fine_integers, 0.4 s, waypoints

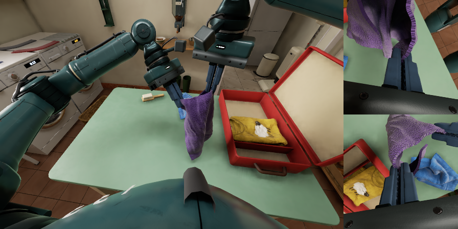R 411 -49 312, 0 1 -100, 33 94 1, 2. L 412 31 247, -37 -54 -76, -83 55 1, 3. Base. Head 9 46. Camera 109 12 506, 69 10 -72, 15 -99 0
41113,-4856,31171,5259,30965,155,249,41246,3092,24654,11769,-21767,4291,265,0,0,0,1493,7999

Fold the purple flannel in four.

41104,-4766,31205,9567,29952,143,70,41267,4272,26483,13823,-21294,4776,17,1,1,0,1491,8000
